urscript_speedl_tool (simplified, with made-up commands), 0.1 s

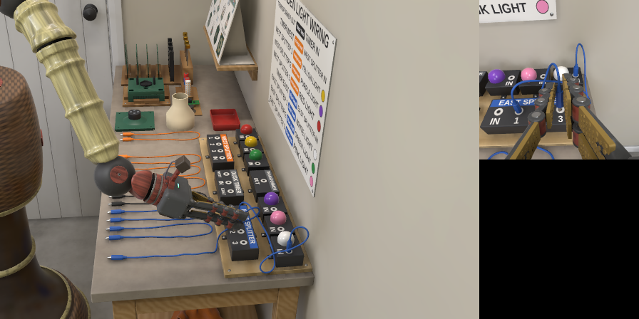R 24 710 953, 89 43 14, 16 0 -99, 10. Base. Camera 831, 2 51 86, 100 -5 0

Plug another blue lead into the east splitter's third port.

speedl(in_tool([-0.023, -0.003, 0.051, -0.04, 0.10, 0.03]), a=5)
rq_move(242)
set_base([0.000, 0.000, 0.00])
